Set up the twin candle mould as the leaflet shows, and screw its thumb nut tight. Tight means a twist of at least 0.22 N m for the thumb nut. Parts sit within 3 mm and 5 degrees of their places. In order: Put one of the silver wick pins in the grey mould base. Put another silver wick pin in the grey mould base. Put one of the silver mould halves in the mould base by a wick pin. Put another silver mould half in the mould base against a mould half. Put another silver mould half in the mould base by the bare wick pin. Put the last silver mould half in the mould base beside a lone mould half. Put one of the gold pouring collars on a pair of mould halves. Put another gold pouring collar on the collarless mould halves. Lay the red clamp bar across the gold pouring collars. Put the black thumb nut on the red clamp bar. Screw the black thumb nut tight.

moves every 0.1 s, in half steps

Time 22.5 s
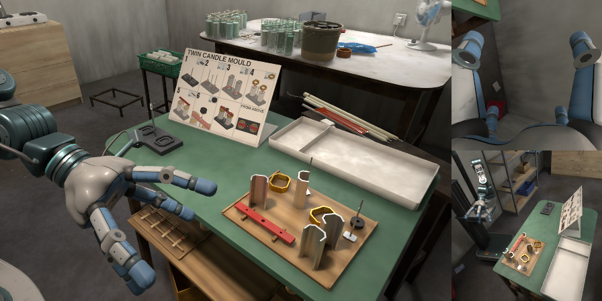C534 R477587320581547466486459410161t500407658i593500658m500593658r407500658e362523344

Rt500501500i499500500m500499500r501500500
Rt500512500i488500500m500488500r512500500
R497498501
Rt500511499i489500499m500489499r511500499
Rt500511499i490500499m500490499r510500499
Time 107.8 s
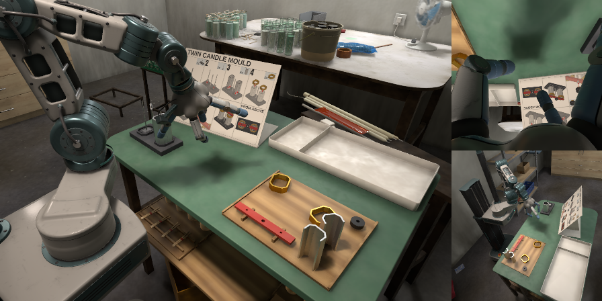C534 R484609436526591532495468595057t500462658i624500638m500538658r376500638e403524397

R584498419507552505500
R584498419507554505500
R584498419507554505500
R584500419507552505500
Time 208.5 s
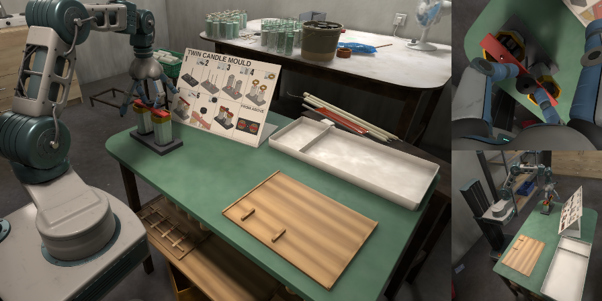C534 R433613491500600500583500444043t500469657i614500646m500531657r386500646e407535425

R500500500500388500500i511500492r489500492
R502502501500388500500i507500494r493500494
R500500500500388500500
R500500500500388500500e500500500
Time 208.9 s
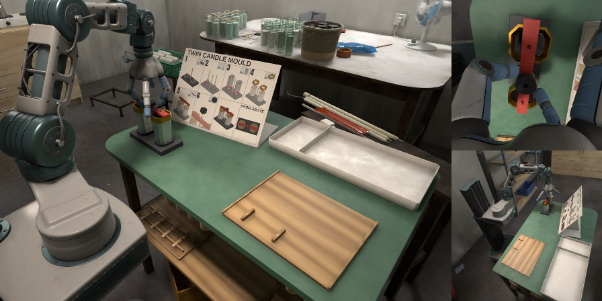C534 R434613491500600500597500523042t500470657i623500639m500531657r377500639e408533425

R500500500500388500500i501500499r499500499
R498500499500388500500
R500498500500388500500
R502500501500388500500
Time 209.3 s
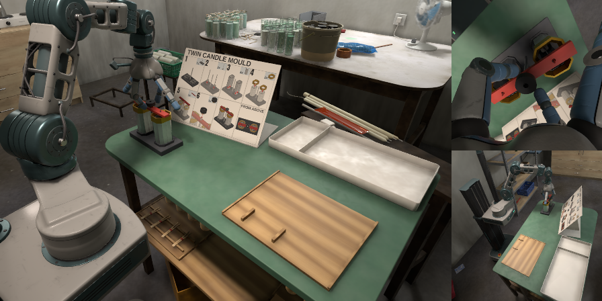C534 R433613491500600501548500587042t500470657i624500638m500531657r376500638e409533424

R500500500500388500500
R501500498498388499500e500500500
R500498500498388499500
R500500500500388500500
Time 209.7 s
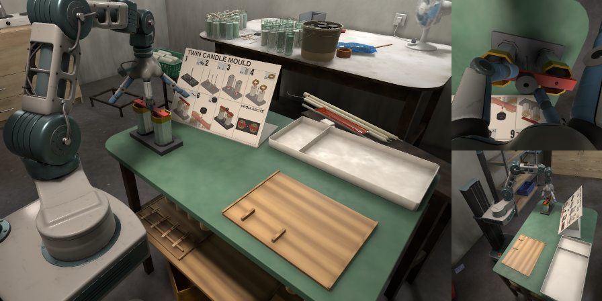C534 R433613491500600500468500595042t500470657i624500638m500531657r376500638e409532424

R500500500500388500500
R501500498500388500500
R500500500500388500500e500500500
R500500500500388500500
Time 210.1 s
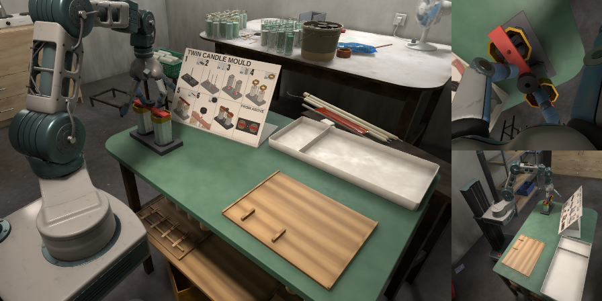C534 R434613491500600500409500541042t500470657i624500638m500531657r376500638e410531424

R498500499500388500500
R500500500500388500500
R502498501500388500500
R500500500500394500500
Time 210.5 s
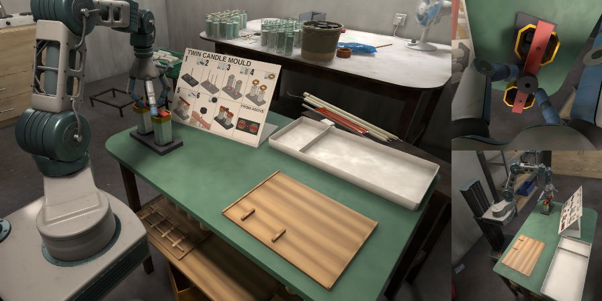C534 R433613491500600500408500461042t500470657i624500638m500531657r376500638e412530424

R500500500500416500500
R500500500500444500500t500504500m500495500
R500500500500472500500
Rm500495500
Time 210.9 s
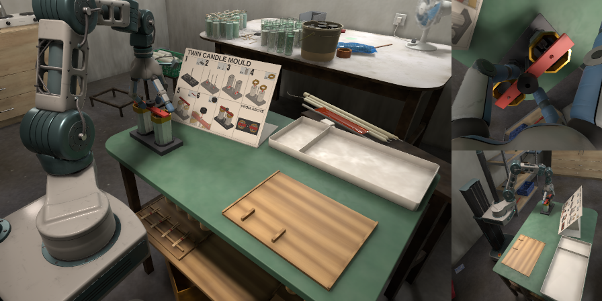C534 R433613491500600499428500431035t500473657i624500638m500527657r376500638e413529424

Rt500504500m500495500
Rm500498500
Rt500504501m500500499
Rt500503499m500492497
Rt500513493i497500502m500476488r503500502
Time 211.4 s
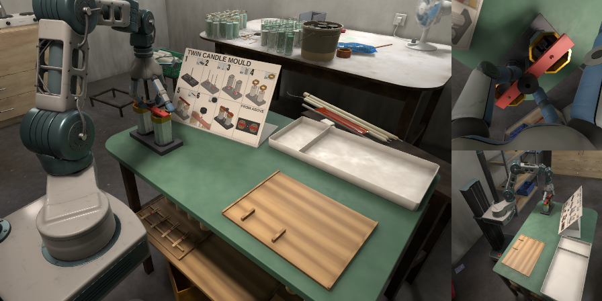C534 R433613491500600499427500431030t500477657i624500638m500526657r376500638e413529424

Rt500522487i494500505m500463478r506500505
Rt500524485i493500506m500460474r507500506
Ri493500505r507500505
Ri493500505r507500505
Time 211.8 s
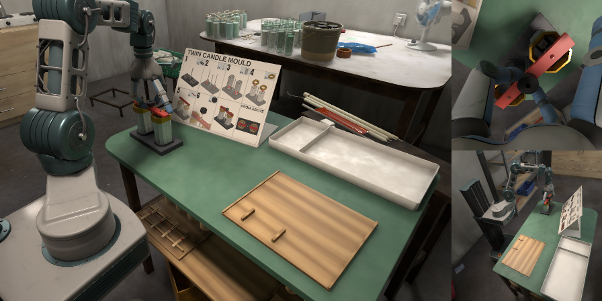C534 R433613491500600499427499431027t500478656i616500645m500524657r384500645e413529424

R501498498503506499500t500523487i493500505r507500505
R501498498503544499500i493500505r507500505e488504497
R501498498500588500500i493500505r507500505
R501498498500610500500t500520489i493500504m500465478r507500504
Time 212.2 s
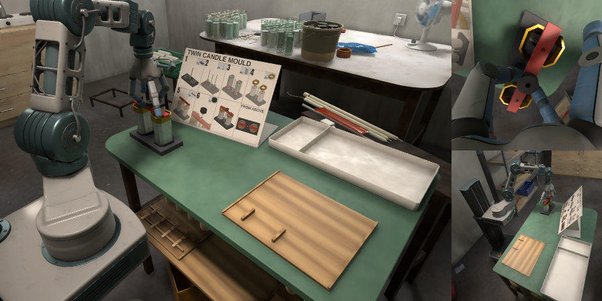C534 R433613491500600500406500467026t500478656i608500651m500523657r392500651e412530424

R501498498500612500500t500523487i493500504m500462475r507500504
R501498498500612500500i493500504r507500504
R501498498498612499500i493500503r507500503
R499498497498610499500
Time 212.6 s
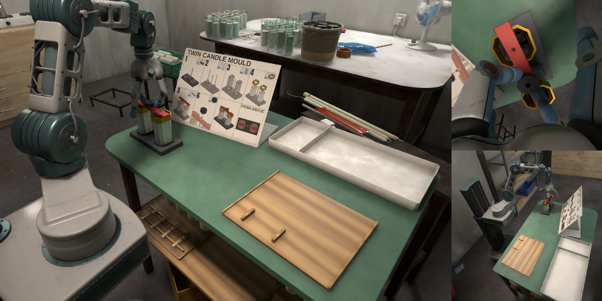C534 R434613491500600500412500547027t500478656i599500655m500523657r401500655e411531424

R498498499500610500500e489508500
R498498499500612500500
R498498499500612500500
R497498501500612500500
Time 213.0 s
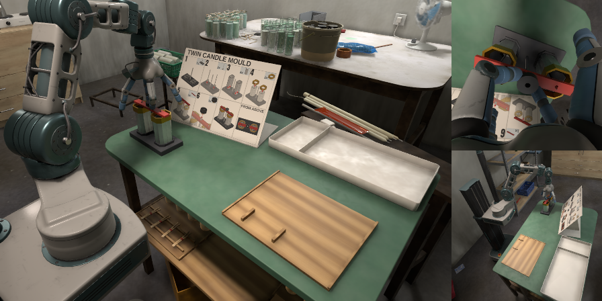C534 R434613490500600500474500597026t500477656i597500655m500523657r403500655e410532424

R497498501500612500500
R497498501500610500500
R497498501500610500500
R497498503500612500500e493510501
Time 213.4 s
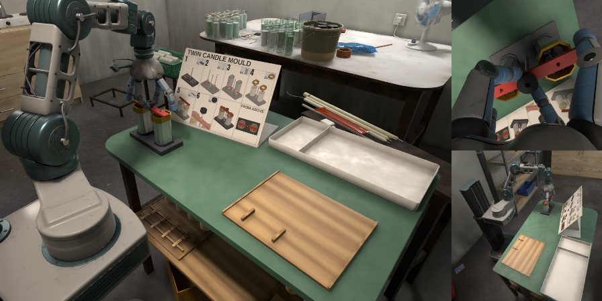C534 R434613490500600500553500585027t500477656i597500655m500523657r403500655e409532424

R497498503500612500500
R499498504500612500500
R498498506500604500500
R498498506502566501500
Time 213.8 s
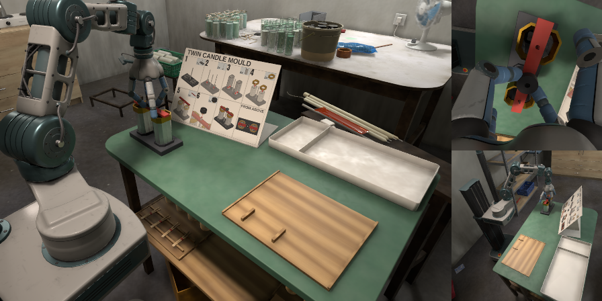C534 R434613490500600499597500524027t500477656i597500655m500523657r403500655e408534425

hold
hold
R500498506500498500500
hold
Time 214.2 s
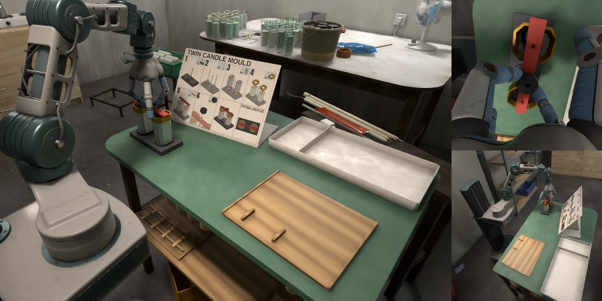C534 R434613490500600499598500519027t500477656i597500655m500523657r403500655e408534424

hold
R500498506503520499500
R500498506503540499500
R500498506502550501500
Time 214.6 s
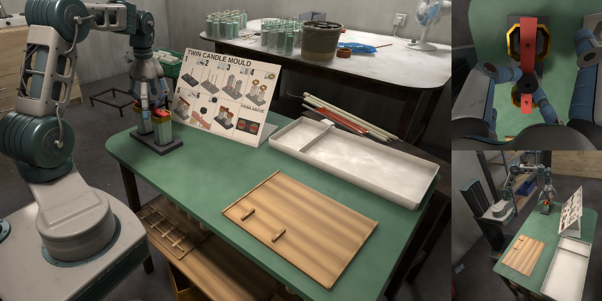C534 R433613490500600500600500500027t500477656i597500655m500523657r403500655e408534424

R500498506500552500500
R500498506500552500500
R500498506502550501500
R502498505503550499500
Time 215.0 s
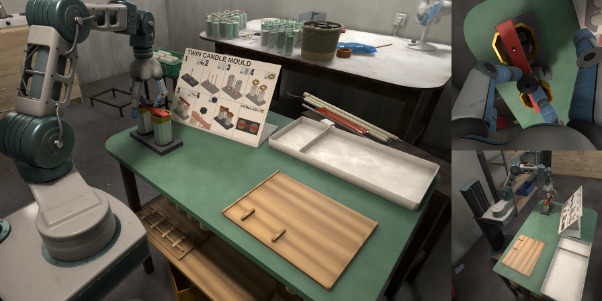C534 R433613490500600499593500464027t500477656i597500655m500523657r403500655e408534425

R502498505503552499500
R502498505502552501500e497508501
R502498505502552501500
R500498504500552500500
